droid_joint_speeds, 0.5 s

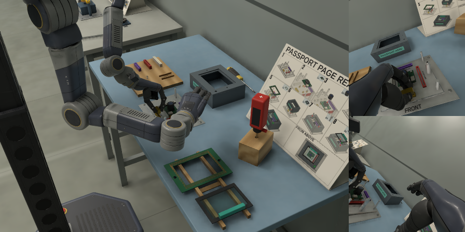R joints 68 10 -16 77 82 -96 -95, 422 -311 148, 48 48 -74, 53 52 67, 96, tips 15 -12 123, 21 106 124, 4 106 125, -13 107 122, -28 104 102. L joints -17 72 -136 84 -156 65 -21, 375 -107 46, 7 -30 -95, -99 -13 -3, 6, tips 12 -37 123, 23 -57 125, 8 -58 125, -10 -43 56, -22 -42 51. Torso joints 753. Base. Camera -19 -1186 845, 32 74 -59, 90 -43 -6

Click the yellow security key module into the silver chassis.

[0.00, 0.00, 0.00, 0.00, 0.00, 0.00, 0.00, 0.00, 0.000, 0.000, 0.000, 0.000, 0.000, 0.000, 0.000, 0.000, 0.000, 0.000, 0.000, 0.000, 0.000, 0.000, 0.000, 0.03, 0.01, -0.04, 0.01, -0.05, -0.08, -0.02, 1.00, -0.003, 0.002, 0.001, 0.001, -0.002, 0.001, 0.001, -0.004, 0.005, 0.000, 0.000, 0.000, 0.000, 0.000, 0.000, 0.000, 0.000, 0.000, 0.000]
